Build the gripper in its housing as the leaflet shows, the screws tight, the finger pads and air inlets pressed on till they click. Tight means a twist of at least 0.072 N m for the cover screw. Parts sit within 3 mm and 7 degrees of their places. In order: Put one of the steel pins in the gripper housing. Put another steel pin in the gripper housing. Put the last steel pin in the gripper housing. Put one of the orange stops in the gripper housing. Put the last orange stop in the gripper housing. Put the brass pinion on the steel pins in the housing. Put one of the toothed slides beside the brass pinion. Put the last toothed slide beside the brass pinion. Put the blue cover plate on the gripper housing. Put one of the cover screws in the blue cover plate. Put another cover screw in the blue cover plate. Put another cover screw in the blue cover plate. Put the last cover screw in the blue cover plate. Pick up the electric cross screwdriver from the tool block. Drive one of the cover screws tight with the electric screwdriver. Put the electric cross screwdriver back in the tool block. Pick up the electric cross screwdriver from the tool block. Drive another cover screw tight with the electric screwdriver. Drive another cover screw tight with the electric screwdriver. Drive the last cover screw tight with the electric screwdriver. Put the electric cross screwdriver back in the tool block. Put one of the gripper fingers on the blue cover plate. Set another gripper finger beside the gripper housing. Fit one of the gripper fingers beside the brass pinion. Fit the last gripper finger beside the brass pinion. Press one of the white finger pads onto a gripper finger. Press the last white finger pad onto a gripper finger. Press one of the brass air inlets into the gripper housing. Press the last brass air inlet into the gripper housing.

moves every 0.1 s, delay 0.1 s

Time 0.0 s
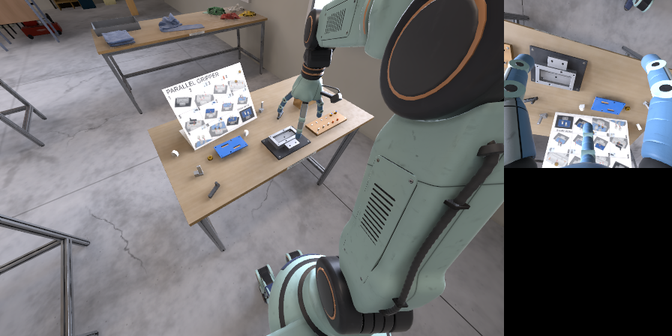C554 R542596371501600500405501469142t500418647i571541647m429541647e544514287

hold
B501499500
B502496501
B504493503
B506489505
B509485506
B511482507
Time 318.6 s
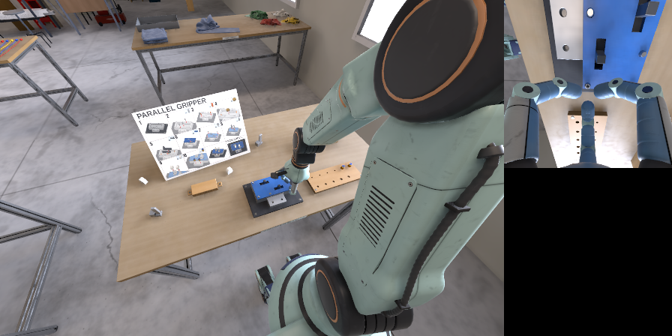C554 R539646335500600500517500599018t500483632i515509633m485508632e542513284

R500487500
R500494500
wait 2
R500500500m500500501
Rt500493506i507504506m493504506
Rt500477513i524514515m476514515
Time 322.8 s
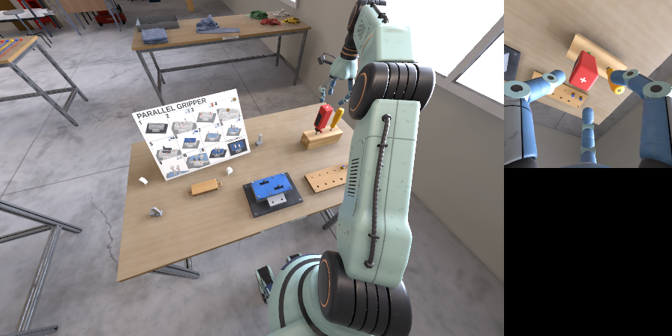C554 R582599409500600500595500531067t500458647i536521646m464521646e562545325

R502523496
R502532497501501500500
R501536499
R500536500500500500500
R500536500
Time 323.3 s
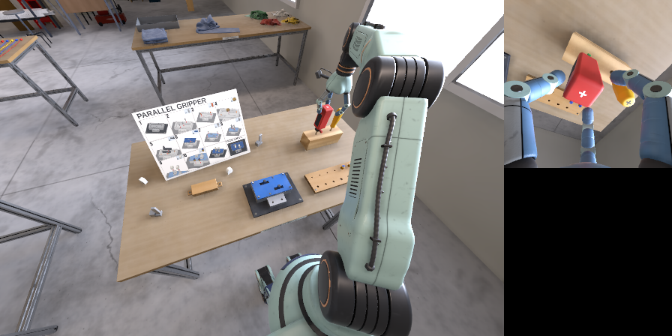C554 R583613407500600501595499530068t500458647i536521646m464521646e562542323

R500534500
R500526500
R500517500
R500512500
R500508500
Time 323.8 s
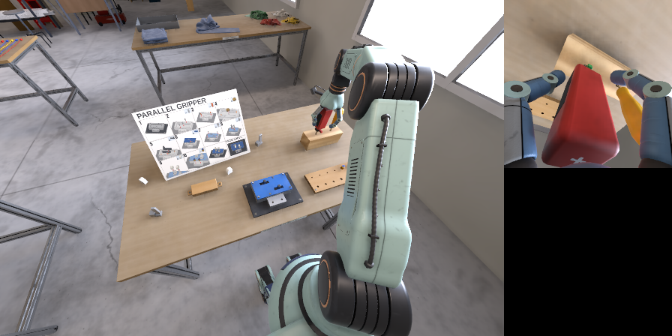C554 R583629407500600501595499531068t500458647i536521646m464521646e562546325

R500505500
hold
R500500500
hold
Rt500506500i495497500m505497500
Rt500512500i490494500m510494500
Rt500512500i490494500m510494500
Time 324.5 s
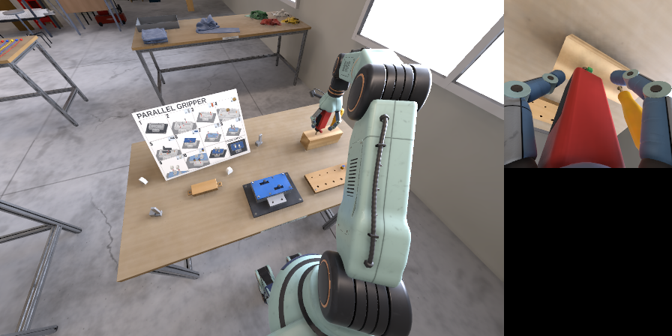C554 R583631407500600501595499531063t500461647i534520646m465520646e562546325

Rt500512500i490494500m510494500
Rt500498499i490494500m510495500
Rt500497499i501500500m510495500
Rt500519493i481488491m518490492
Rt500537484i464480476m533482477
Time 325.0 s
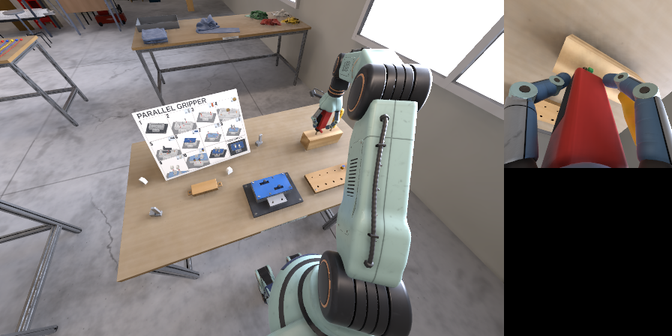C554 R583631407500600501595499531047t500464647i528515648m476513647e562546325

R500499500t500546474i452474459m542476462
R500492500i453472459
R501484501t500542475
R501474501
R501467500
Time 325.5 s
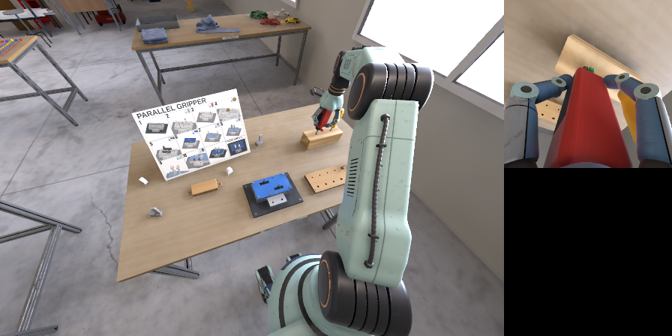C554 R583627407500600500595500531042t500469646i526516647m478512646e562545324

R501464500
R500465500
R496472495
R490481488t500541476i455470460
R480488476
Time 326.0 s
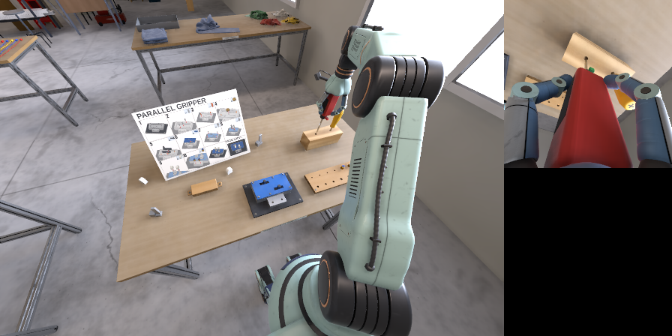C554 R582612406500600501595499531042t500470646i526517647m478513646e561541321

R471492466
R466494460
R465496458i455469459m541477464
R465498458
R465500458
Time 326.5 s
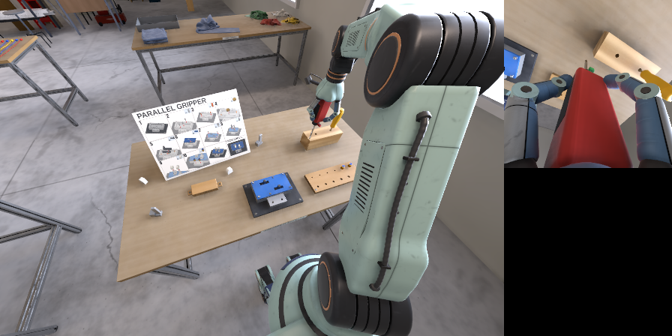C554 R567608388501600501595499531041t500470646i526516647m478513646e552524304

R464501457
R465502458
R465503458
R465505459498499501500
R468508462
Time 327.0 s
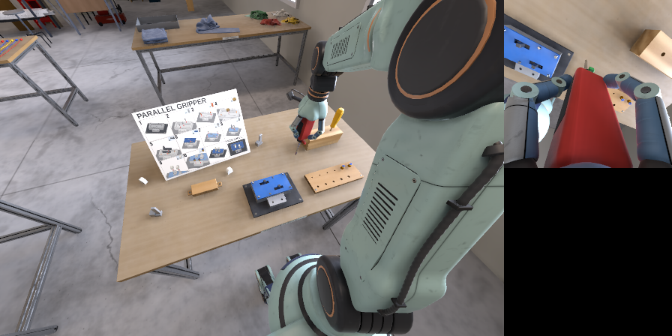C554 R547610365501600502595499531041t500470646i527516647m479513646e544513284

R474511468
R484512480
R492511492
R498507499
R500502500
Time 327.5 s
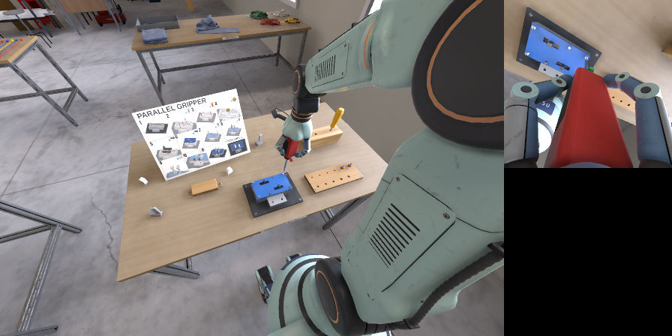C554 R535616351501600500595499532041t500470646i527516647m479513646e542510276

hold
hold
R501503500m540477465
R502508499
R501509499
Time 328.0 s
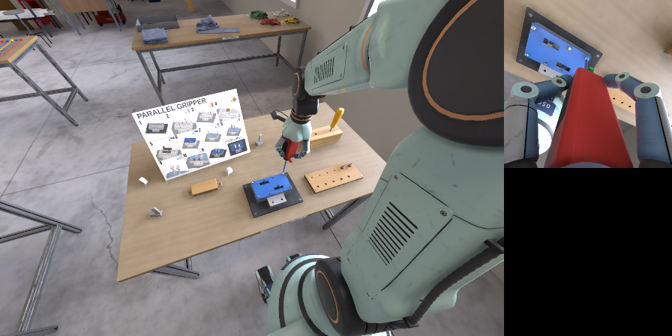C554 R535618351500600500595500532041t500470646i527516647m479513646e542510277

R501507500
R501507501
R501508500t501541476i455469459m539477466
hold
Ri453473461m541476463
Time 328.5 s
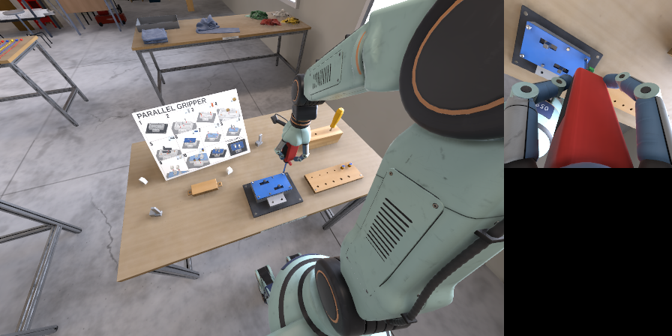C554 R536621351500600500595500532041t500470646i527516646m479513645e542511279

hold
R500506500
hold
hold
hold
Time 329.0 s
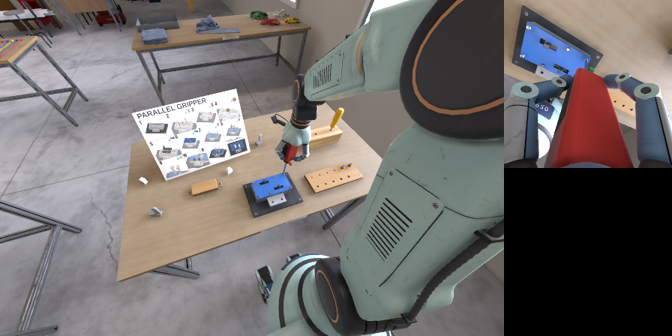C554 R536621351500600500595500532041t500470646i526516646m479513645e542511279

hold
hold
hold
hold
hold
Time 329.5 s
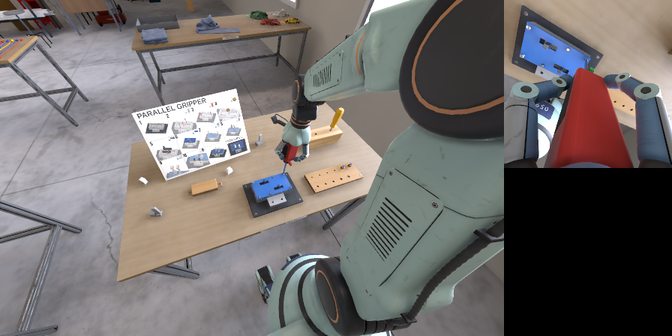C554 R536621351500600500595500532041t500470646i526516646m479513645e542511279

Ri454471461
hold
hold
hold
hold
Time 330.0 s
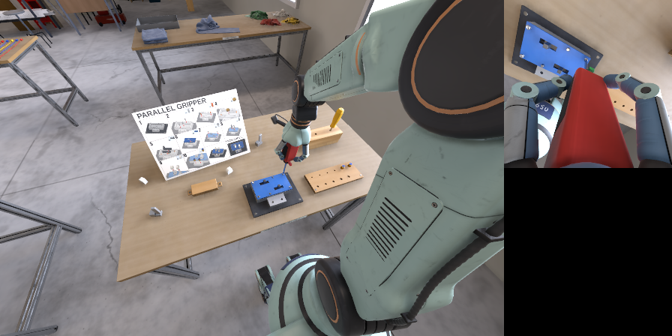C554 R536621351500600500595500532041t500470646i526516646m479513645e542511279

hold
hold
hold
hold
hold
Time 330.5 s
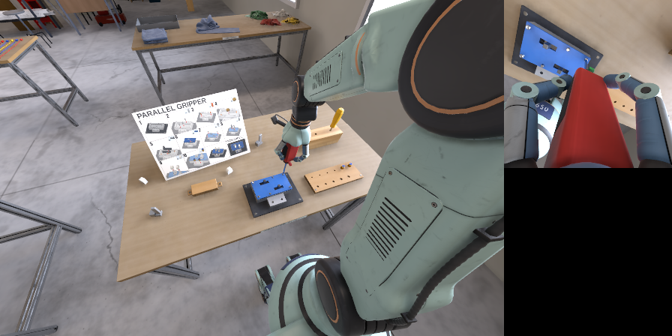C554 R536622351500600500595500532041t500470646i526516646m479513645e542511279

hold
hold
hold
hold
hold
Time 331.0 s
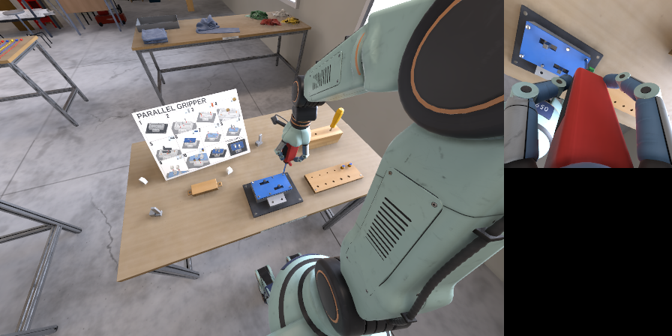C554 R536622351500600500595500532041t500470646i527516646m479513645e542511279

hold
hold
hold
hold
Ri449476461m535473466
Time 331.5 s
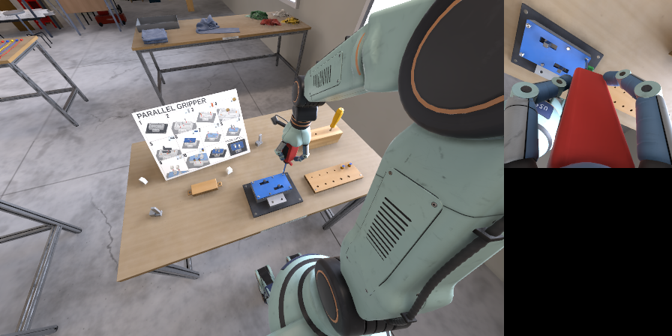C554 R536622351499600500594501533041t500470646i531513646m483515645e542511279

Ri446479460m532471467
hold
hold
R499501501i446480460m532470467
R499499501501501499500
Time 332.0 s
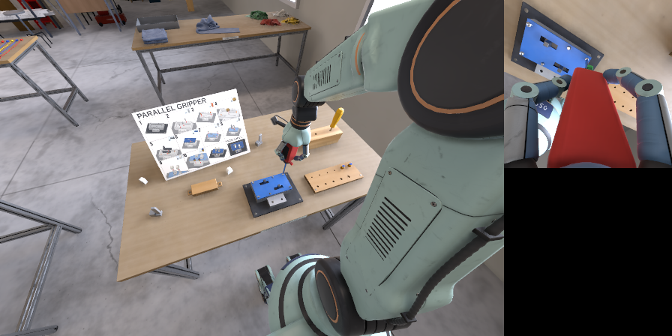C554 R536622351500600499594501534041t500470646i532512646m485516645e542511279

R499499502501491499500m531469467
R499498502501483500500
R499497501501487500500
R500496500i449476459m536472465
R501490500
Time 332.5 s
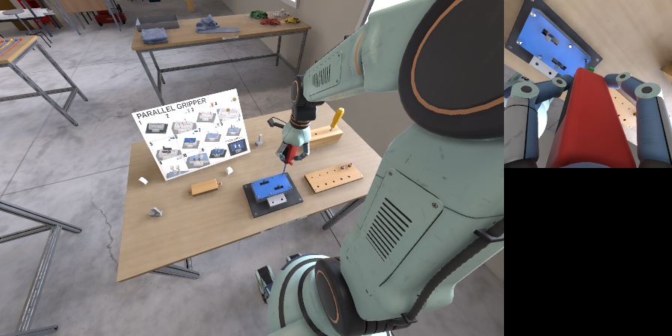C554 R535621351500600500586500551041t500470646i527517647m479512645e542511279

R502484501
R509476510500502500500i453472460m541477463
R517478519500504500500t500540476i457469462m544480463
R525483530500505500500
R530486537500505500500
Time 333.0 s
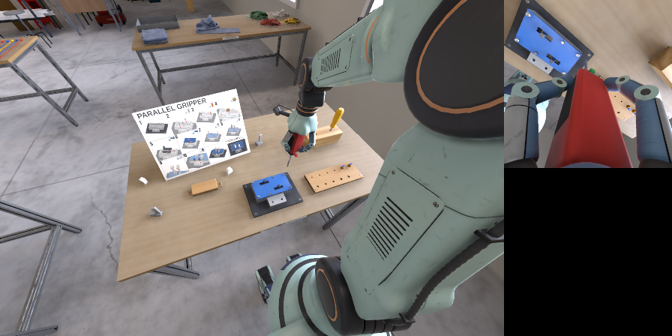C554 R543612359500600501588500547041t500470646i524519646m476509645e544511281

R533489539500505500500
R533492539501505500500i458468462m545481463
R533494539501506499500
R533494539501506499500
R533495540501505500500
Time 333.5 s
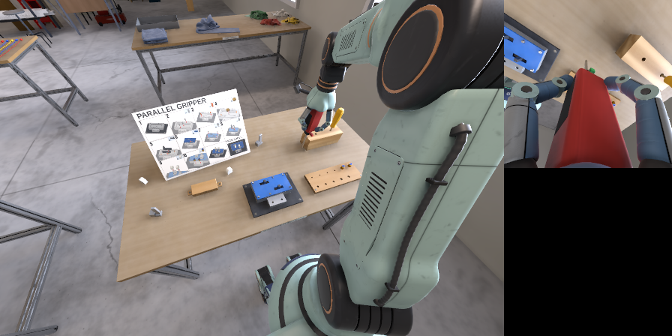C554 R559608379500600501593500538041t500470646i524518646m477509645e548517294

R533497539501505500500
R533499539501506499500
R532500538501506499500
R528502534501505500500
R524505528501504500500
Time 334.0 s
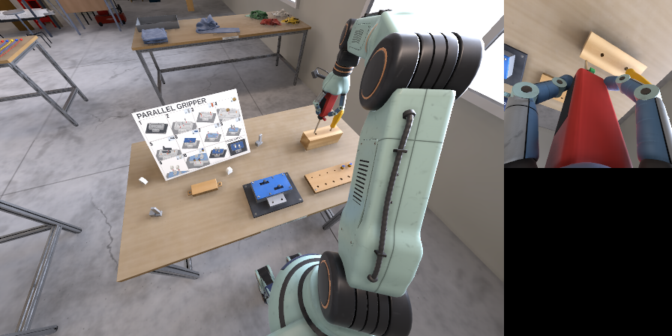C554 R579607402500600501596500527041t500470646i524518646m477509645e559535317

R514508516
R505508506
R500504501
hold
hold
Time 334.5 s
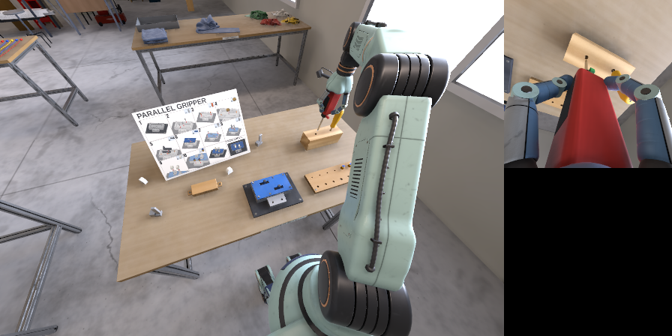C554 R583610406500600502597499525041t500470646i525518646m477509645e561541321

Ri457468462m544482463
R500500500
R499503501500498500500
R498507502499496500500
R498510502499496500500
R499512501
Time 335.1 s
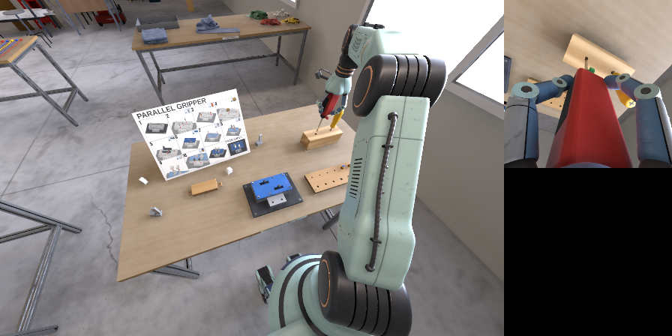C554 R582613407500600501596500529040t500470646i526517647m478510645e561542322

R500514500500499500500
R500516499
R500521500
R500529500
R500537501i454471461m541478465
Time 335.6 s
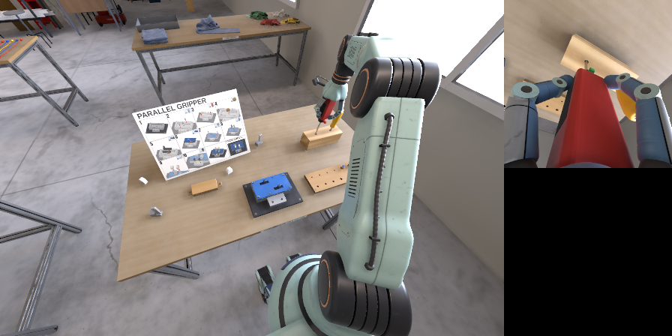C554 R582618408500600502595499531040t500471646i526517646m478510644e561543324

R500542503
R500515501
R499505498
R500503500
R500501501501500500500
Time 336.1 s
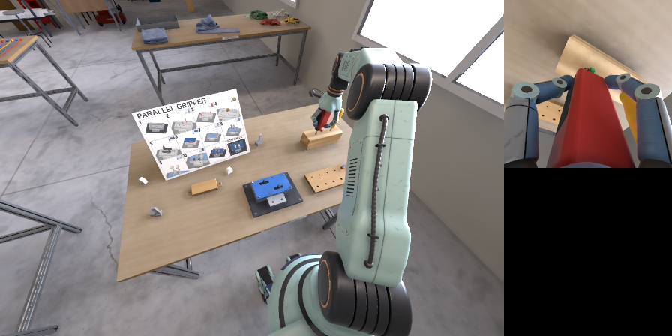C554 R582631407500600501595500531040t500471645i526518647m478510644e562546325

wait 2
R500500500t500531484i462475474m534483476
Rt500511496i485490494m513493494
R500500500500500500500t500499500i501500500m499500500
Rt500497500i502501500m498501500
Rt500496500i504502500m497502500
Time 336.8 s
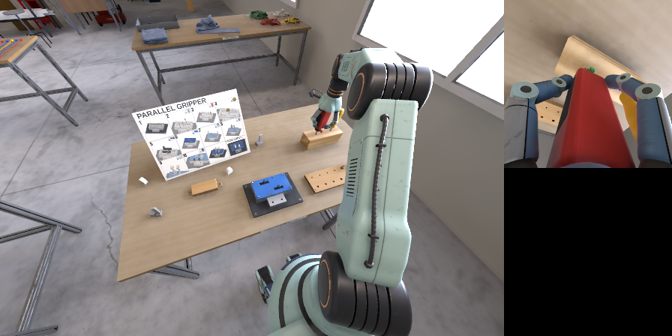C554 R582631407500600501595499531043t500469646i527518647m477511645e561546325

Rt500488500i509504500m487509501
Ri510503499m485511501
Rt500493500i507502499m490508501
Rt500499501i502500500
hold
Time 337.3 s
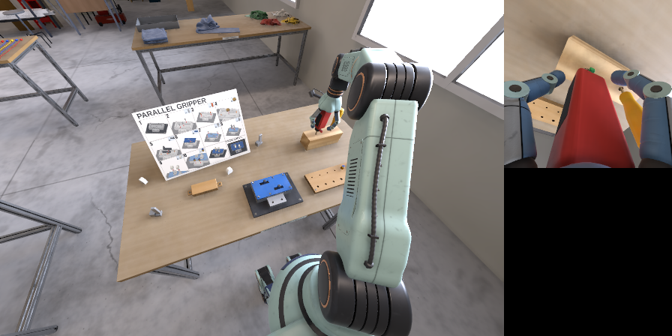C554 R582631407500600501595499531069t500457646i537522646m463520646e561546325

R500499501i499499500
R500494501
R500487500
R500476499
R500466500
R500460500
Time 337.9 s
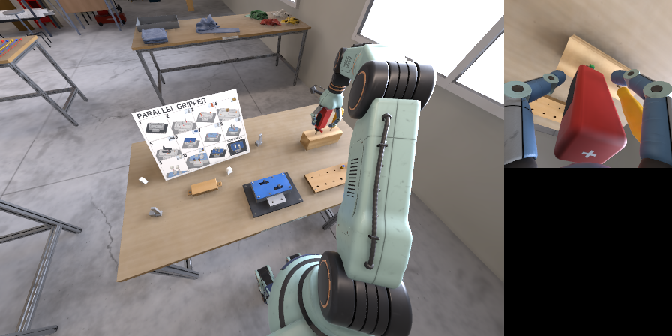C554 R582625407500600501595499531068t500458647i536521646m463521646e561544324

R500459500
R501460501
R501463501
R502473501499500500500
R502484502
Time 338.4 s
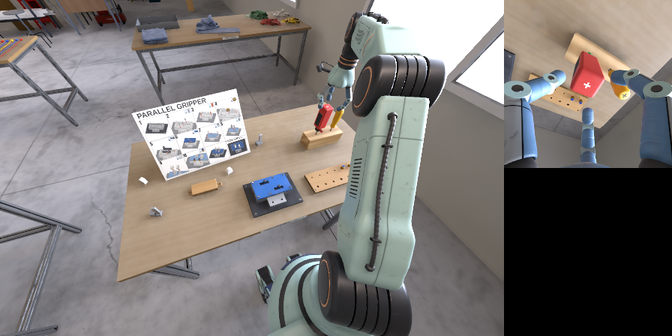C554 R583603407500600501595499530068t500458647i536521646m463521646e561542322

R502493502
hold
hold
hold
R500507501499498501500
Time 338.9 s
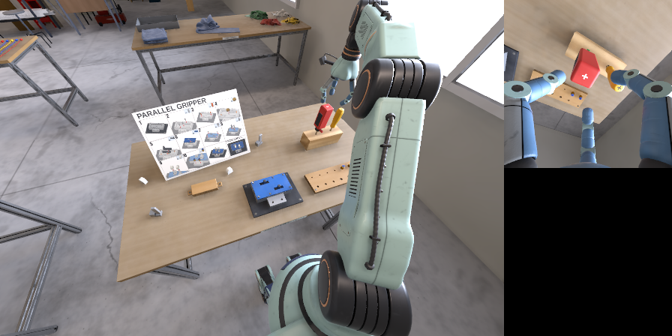C554 R583599408500600501595499530068t500458647i536521646m463521646e562543323

R501515501498497501500
R501525501498497501500
R500532501
R500536500500499500500
R500537500
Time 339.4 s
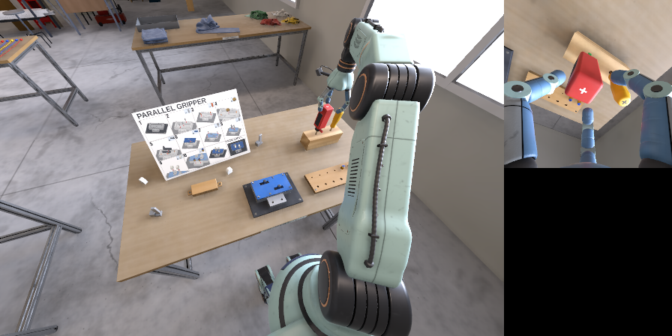C554 R584613408499600498594502534068t500458647i536521646m463521646e563546325

R500536499
R500533499
R499525500
R499517500
R500513500
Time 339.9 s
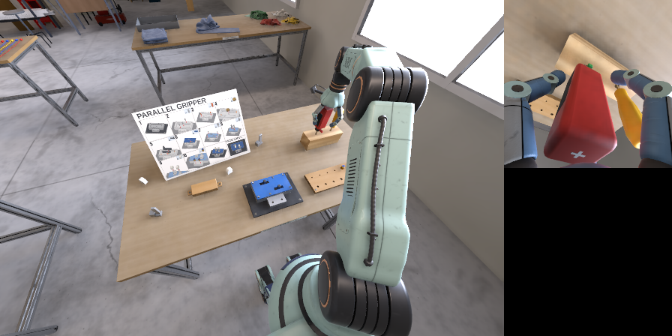C554 R583629408499600498594502535068t500458647i536521646m463521646e563548327

R501509500
hold
R500501500
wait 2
Rt500507499i495497500m505498500
Rt500513499i490494500m510495500
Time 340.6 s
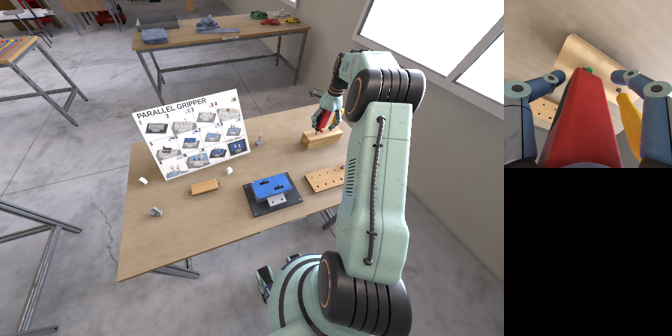C554 R583631408499600498594501535068t500458647i536521646m463521646e563549327

Ri490494500m510494500
Rt500505500i490494500m510494500
Rt500498500i490494500m510494500
Ri501500500m510494500
Rt500510497i491494496m508495497
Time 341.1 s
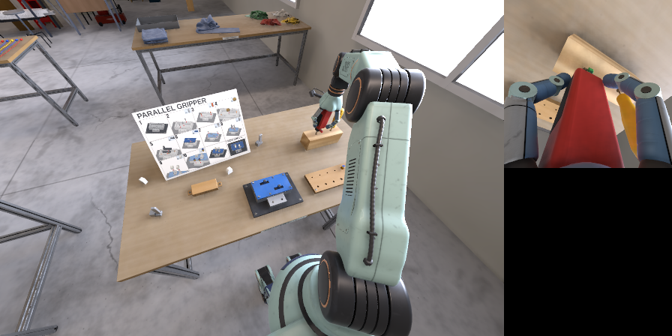C554 R583631408499600498594502535047t500465647i526515647m474515647e563549327

Rt500529489i472485483m526486484
Rt500542479i457476467m540478468
Rt500543475i455474461m543476462
R500499500i456473462m542475463
R501493500i457473463
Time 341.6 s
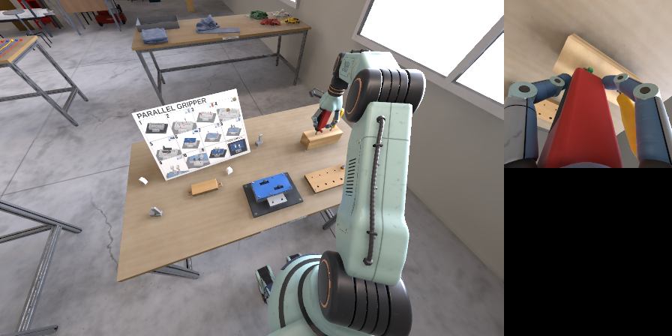C554 R583631408499600498594502535042t500467646i524515646m478514646e563549327

R501485500t500541476
R501475500
R501469500
R500466501
R499467500
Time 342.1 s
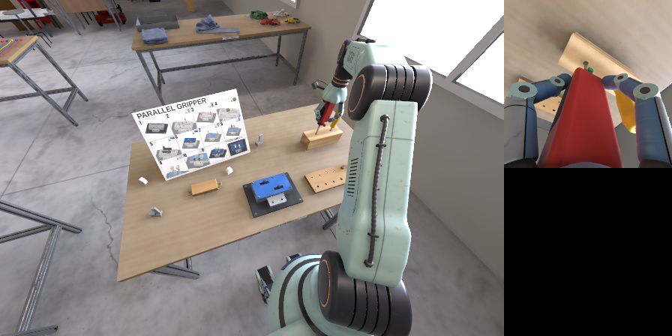C554 R583618408499600498594502535042t500468646i524515646m478514646e563546325

R496472497
R491480492i457472463m541473463
R479487482
R468492473
R462494467500501500500
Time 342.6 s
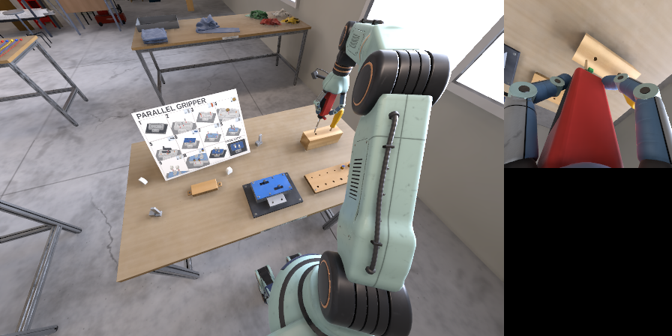C554 R576609402499600499594501535042t500468646i524515646m478514646e559539320

R461496465
R460497465
R459498466
R459498466i458471463m540473463
R460499465500501500500
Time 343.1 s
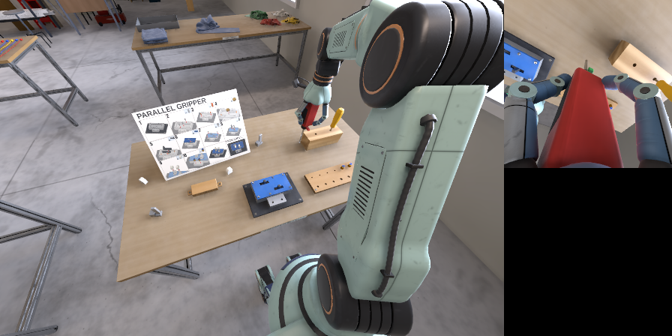C554 R554608383500600499594501534042t500468646i524515646m478514646e548522303

R460499465
R460500466
R459501466499501501500
R460501466
R460502465
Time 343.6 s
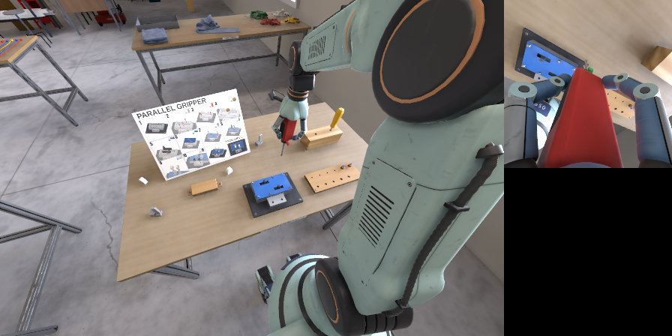C554 R530609363500600500595500532042t500467646i524515646m478514646e541513284

R459503465
R460503466
R461505467499501500500
R465507470
R470509475
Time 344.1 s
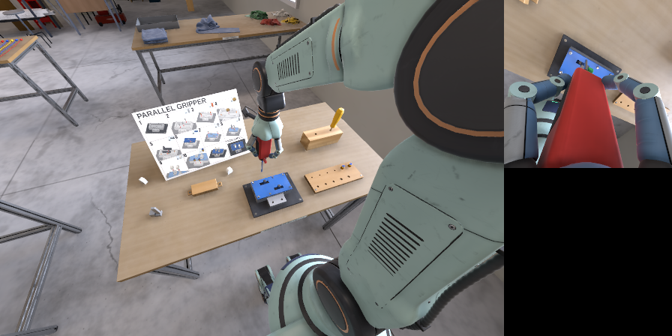C554 R508612344501600499595499531042t500467646i524515646m478514646e538510274

R482510485500500501500
R492510494
R498506499
hold
Ri458470463m539473464
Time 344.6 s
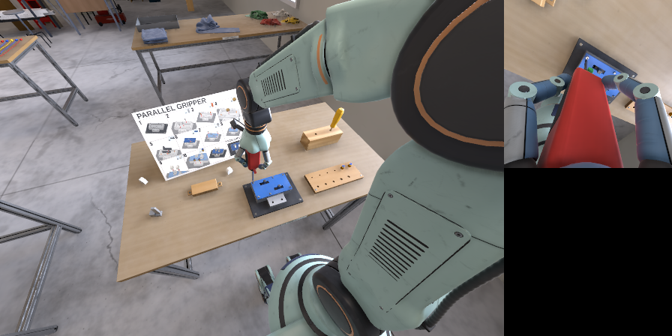C554 R503617340500600499595500531042t500467646i524515646m478514646e537510274

hold
hold
R500504501
R501508501
R501509501
R500507501
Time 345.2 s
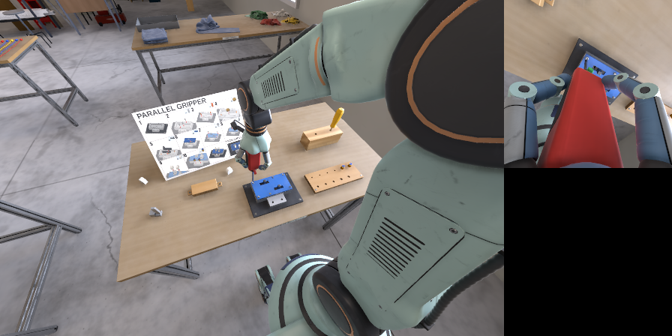C554 R503619340500600499595500531042t500467646i524515646m477513646e537510276

R501507500
R501508500
hold
Ri456474462m542475463
hold
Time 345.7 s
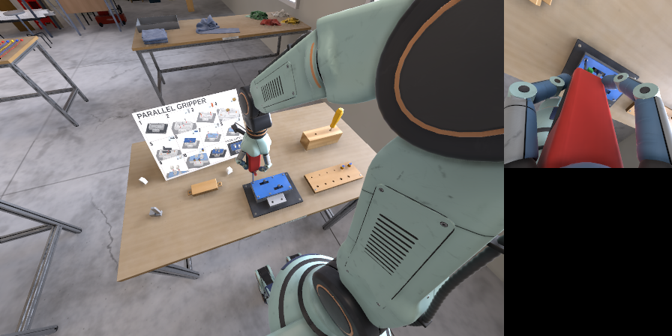C554 R503621341500600500595500531042t500467646i524515646m477513645e536511277

hold
hold
hold
hold
hold
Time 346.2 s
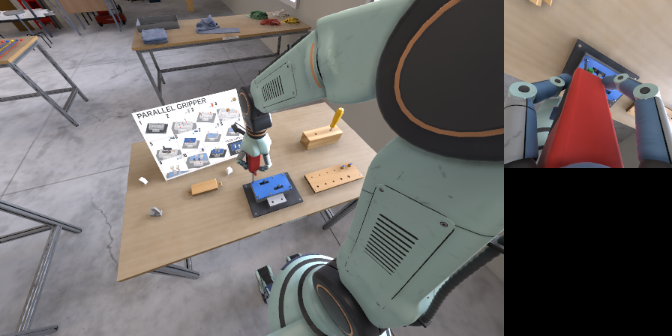C554 R503621341499600499595501531042t500468646i524515645m478514645e536511277

hold
hold
hold
hold
hold
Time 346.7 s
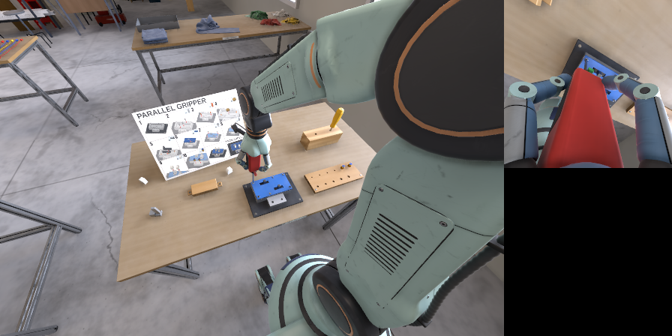C554 R503621341500600499595501531042t500468646i524515645m478514645e536511277

hold
hold
hold
hold
hold
